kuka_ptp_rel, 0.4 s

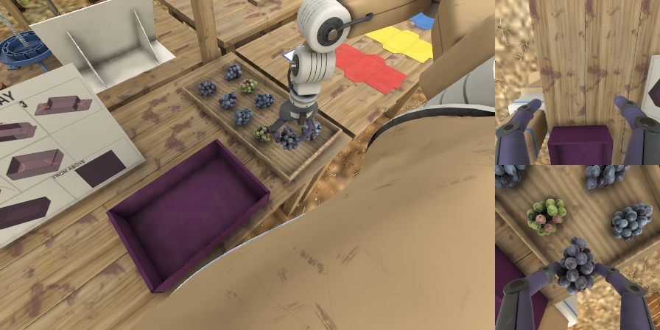R joints 103 66 -120 126 -71 -7 -88, 279 -385 89, 1 1 -100, -58 -82 -1, 49, tips 0 -33 146, 0 32 147. L joints 125 51 -122 131 -73 13 -13, 300 321 191, 0 0 -100, 100 2 0, 111, tips 0 64 146, 0 -63 147. Torso joints 551. Base. Head -40 59. Camera 69 -45 584, 39 -33 -86, -65 -76 0

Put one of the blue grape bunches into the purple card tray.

R: PTP_REL {A1 1.66, A2 -26.82, A3 4.65, A4 -3.73, A5 1.72, A6 7.63, A7 36.10}
R: GRIP(34.8)
L: PTP_REL {A1 0.07, A2 -0.06, A3 0.04, A4 -0.05, A5 -0.03, A6 0.12, A7 0.01}
L: GRIP(111.0)
